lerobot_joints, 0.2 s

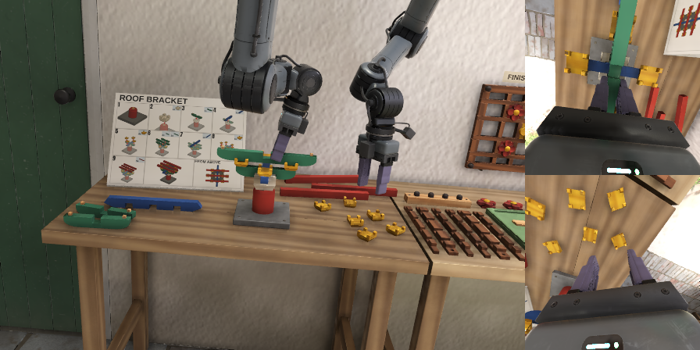R joints 44 26 -125 117 -53 -61 83, 71 -127 141, 0 0 -100, -100 0 0, 53. L joints 0 6 -45 98 -62 -103 -19, 271 30 180, 15 22 -96, 81 -58 0, 19. Torso joints 774. Base. Camera -670 707 508, 79 -53 -32, -54 -84 7
{"right_j1.pos": 43.9, "right_j2.pos": 26.5, "right_j3.pos": -125.1, "right_j4.pos": 117.2, "right_j5.pos": -53.1, "right_j6.pos": -61.2, "right_j7.pos": 83.3, "right_grip.pos": 56, "left_j1.pos": -0.5, "left_j2.pos": 6.1, "left_j3.pos": -44.8, "left_j4.pos": 98.1, "left_j5.pos": -61.8, "left_j6.pos": -102.8, "left_j7.pos": -19.1, "left_grip.pos": 20, "t1.pos": 774.4, "forward.pos": 0.0, "left.pos": 0.0, "turn_left.pos": 0.0}

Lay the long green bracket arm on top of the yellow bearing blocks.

{"right_j1.pos": 43.9, "right_j2.pos": 26.5, "right_j3.pos": -125.1, "right_j4.pos": 117.2, "right_j5.pos": -53.1, "right_j6.pos": -61.2, "right_j7.pos": 83.3, "right_grip.pos": 56, "left_j1.pos": -0.4, "left_j2.pos": 6.1, "left_j3.pos": -44.9, "left_j4.pos": 98.1, "left_j5.pos": -61.8, "left_j6.pos": -102.8, "left_j7.pos": -19.1, "left_grip.pos": 37, "t1.pos": 774.4, "forward.pos": 0.0, "left.pos": 0.1, "turn_left.pos": 0.0}
